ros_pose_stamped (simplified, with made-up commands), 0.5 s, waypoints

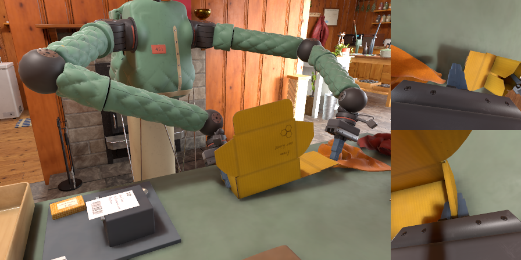R 769 -79 27, 59 -1 -81, -23 -96 -16, 9. L 865 292 66, 14 -47 -87, -21 -88 43, 0. Base. Camera 1364 -546 470, -82 47 -33, 50 87 -1
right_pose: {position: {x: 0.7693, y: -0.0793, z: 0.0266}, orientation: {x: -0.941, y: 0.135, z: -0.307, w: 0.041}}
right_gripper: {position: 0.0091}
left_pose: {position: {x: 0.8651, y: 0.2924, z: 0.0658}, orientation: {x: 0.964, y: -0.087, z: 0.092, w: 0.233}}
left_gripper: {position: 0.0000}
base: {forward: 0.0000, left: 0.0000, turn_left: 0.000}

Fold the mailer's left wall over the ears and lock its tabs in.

right_pose: {position: {x: 0.7691, y: -0.0826, z: 0.0233}, orientation: {x: -0.934, y: 0.145, z: -0.316, w: 0.083}}
right_gripper: {position: 0.0000}
left_pose: {position: {x: 0.8591, y: 0.2692, z: 0.0722}, orientation: {x: 0.959, y: -0.080, z: 0.091, w: 0.258}}
